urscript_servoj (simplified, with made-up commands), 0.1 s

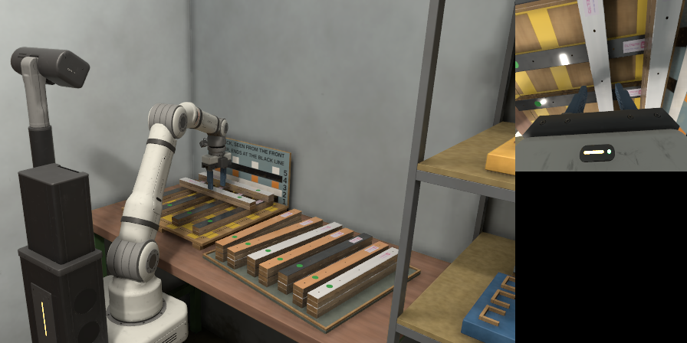R joints -17 27 82 0 71 -64, 612 164 110, -1 0 -100, 99 -16 -1, 52. Torso joints 313. Base. Camera -692 -918 694, 79 54 -30, 57 -82 2
servoj([-0.2890, 0.4744, 1.4376, -0.0011, 1.2377, -1.1257])
rq_move(134)
set_torso([0.313])
set_base([0.000, 0.000, 0.0000])

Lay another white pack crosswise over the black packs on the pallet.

servoj([-0.2233, 0.4102, 1.5062, -0.0005, 1.2338, -1.0434])
rq_move(146)
